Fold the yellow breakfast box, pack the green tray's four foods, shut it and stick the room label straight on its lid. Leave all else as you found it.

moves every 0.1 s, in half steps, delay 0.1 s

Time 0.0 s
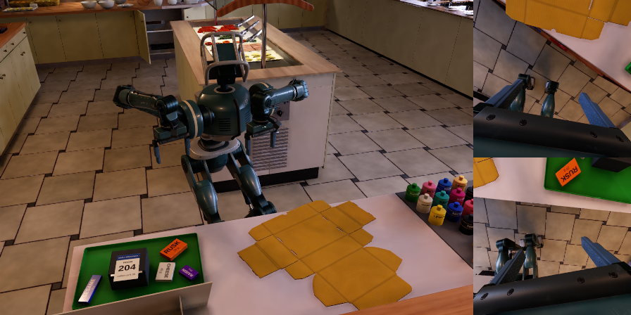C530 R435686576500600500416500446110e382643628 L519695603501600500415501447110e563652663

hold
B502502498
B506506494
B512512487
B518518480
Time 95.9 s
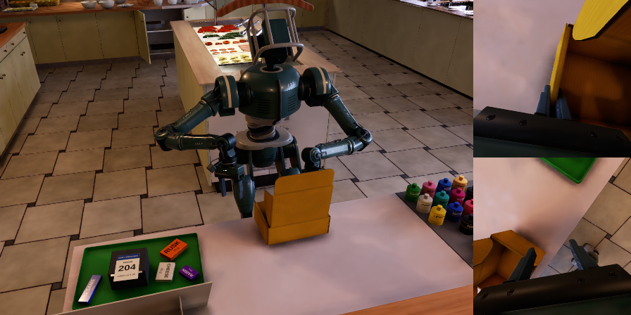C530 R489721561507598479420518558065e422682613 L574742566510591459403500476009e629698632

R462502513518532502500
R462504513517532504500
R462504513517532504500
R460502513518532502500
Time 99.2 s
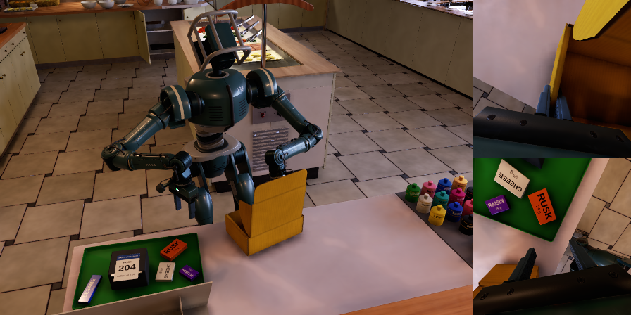C530 R446722536499600500426500567065e379680567 L541742564521591464414500449009e575698644

B497465521
B497467520
B497470519
B498473517
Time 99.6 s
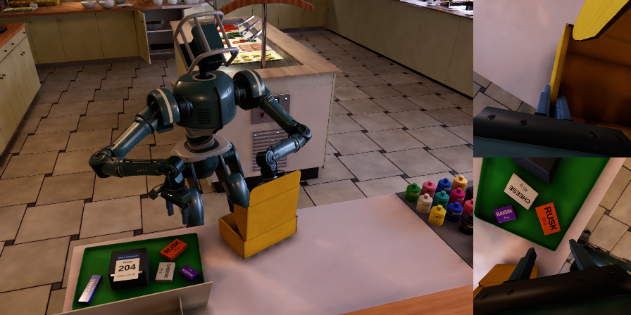C530 R441722529499600500422500563065e373680555 L534742563524591465417500444009e563698644

B498475516
B498478514
B498481512
B498484510
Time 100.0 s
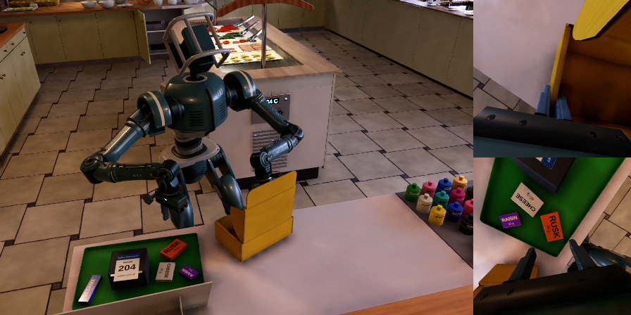C530 R438722523499600500419500559065e369680547 L529742561525591466420500440009e556698644

B499487508
B499490506
B500494504
hold
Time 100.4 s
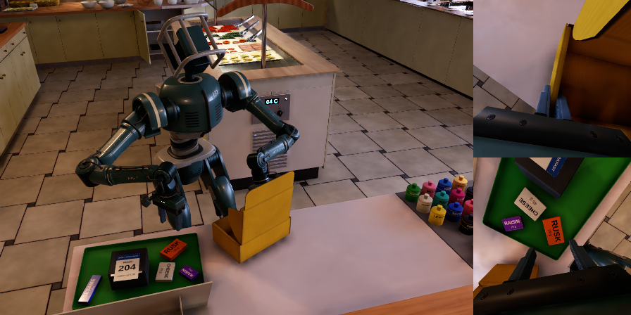C530 R437722521499600500418500558065e367680544 L527742561526591467421500439009e552698643

hold
hold
hold
hold
L503510500
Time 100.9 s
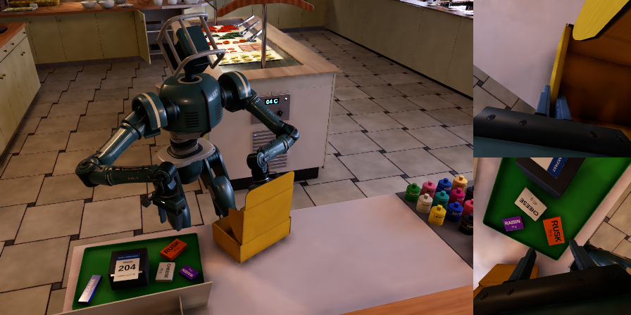C530 R437722521499600500418500558065e367680543 L527742561526591467421500439009e552698643

L506520502
L506524502
L504518501498502499500
hold
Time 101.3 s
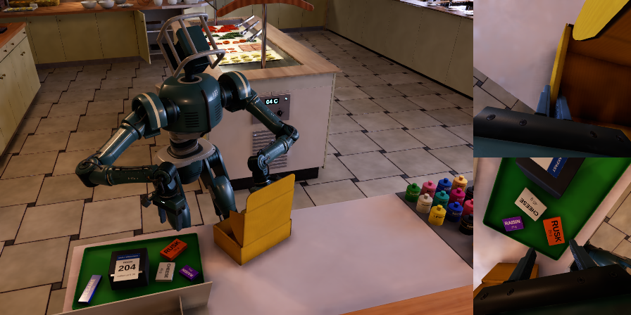C530 R437722521499600500418500558065e367680543 L528746561526591467421500439009e552700645

L502506501
hold
hold
R499544502 L502506501500500500521
R499588504500502500500
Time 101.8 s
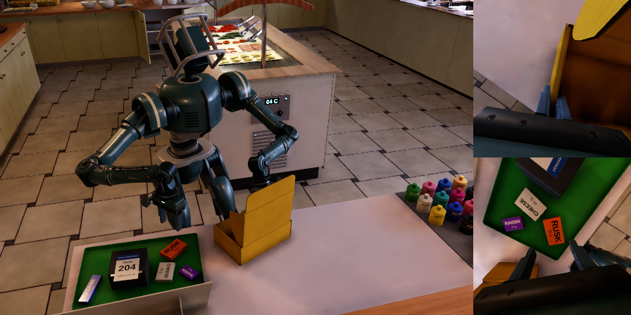C530 R437723521500600499418500558065e367680543 L528746561525591466420500439009e552700645

R498606506500504500500
R498596506 L499496502
R496560505 L491468511
R499520502 L486438522
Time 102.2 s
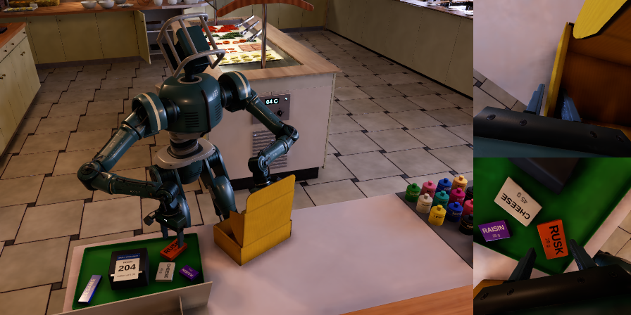C530 R437744522499600500419499559065e366686546 L528746561525591466420500439030e552700645

L496428535498500499500
L513438543496502499500
L536460548492504501500
L557478551489504501500e544478584
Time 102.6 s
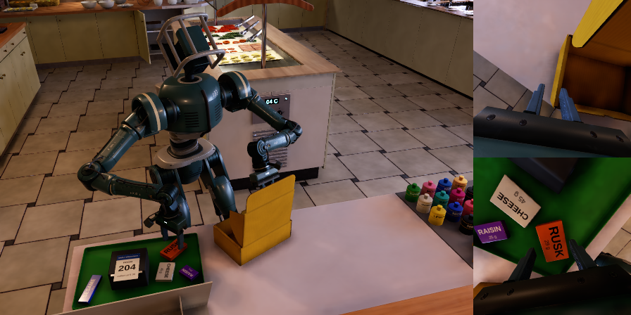C530 R437744522500600500419500559065e366687547 L529732569525590463420498440030e556696649

L566488553487504500500e542474597
L561488549487504500500
L537492531
hold
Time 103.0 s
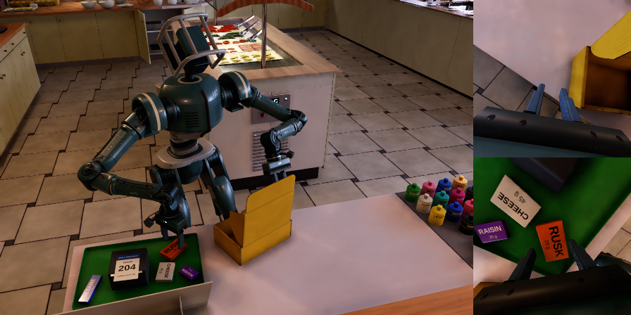C530 R437744522500600500419500559065e366687547 L542729580524586455418492443030e564692668

R500502500 L501502498
hold
R500504500 L500500500
R497522500
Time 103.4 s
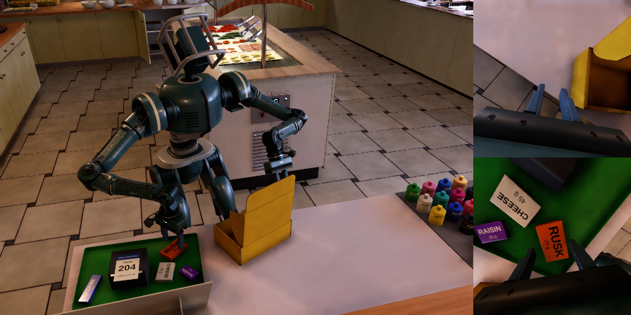C530 R437744522500600500419500559065e366687547 L542729580523586455418492443030e565691671

R494540501501500498500
R497542500
R498534499
R500518500
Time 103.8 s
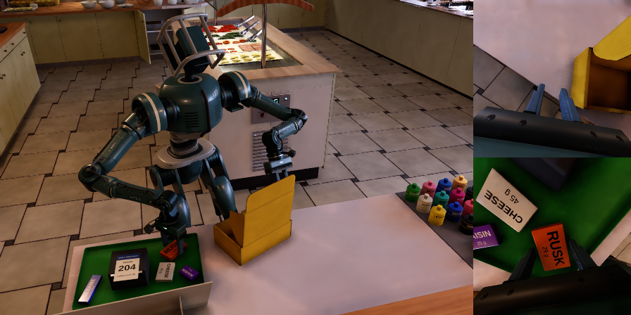C530 R436753522500600500420500559065e366689548 L542729580523586455418492443030e565691670

R500506500500498500500
hold
R500500500500500500497
hold
